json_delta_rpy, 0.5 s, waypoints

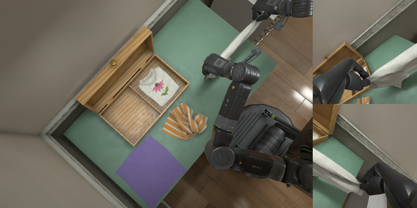R 564 -180 1043, -1 0 -100, 100 0 -1, 0, tips 16 37 125, 22 51 126, 5 51 127, -12 47 122, -28 49 109. L 563 116 1043, -1 0 -100, -100 0 1, 0, tips 16 -37 126, 22 -52 126, 8 -52 126, -12 -47 122, -27 -49 109. Base. Camera 529 511 2115, 10 -12 -99, -75 -66 0

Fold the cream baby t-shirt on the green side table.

{"right": {"position": {"x": 46.3, "y": 0.2, "z": -41.7}, "rotation": {"roll": 0.2, "pitch": -0.3, "yaw": 0.1}, "thumb": {"thumb_x": 4.4, "thumb_y": 40.0, "thumb_z": -20.9}, "index": {"index_x": -3.5, "index_y": -22.2, "index_z": -11.1}, "middle": {"middle_x": 0.3, "middle_y": -13.6, "middle_z": -7.5}, "ring": {"ring_x": 0.0, "ring_y": 0.4, "ring_z": 0.0}, "little": {"little_x": 0.3, "little_y": 0.1, "little_z": 0.0}}, "left": {"position": {"x": 45.5, "y": 0.0, "z": -41.4}, "rotation": {"roll": 0.0, "pitch": -0.1, "yaw": 0.1}, "thumb": {"thumb_x": 3.8, "thumb_y": -40.6, "thumb_z": -21.1}, "index": {"index_x": -2.8, "index_y": 22.3, "index_z": -10.5}, "middle": {"middle_x": -2.8, "middle_y": 12.2, "middle_z": -6.4}, "ring": {"ring_x": 0.0, "ring_y": -0.3, "ring_z": 0.0}, "little": {"little_x": 0.1, "little_y": 0.0, "little_z": 0.0}}}
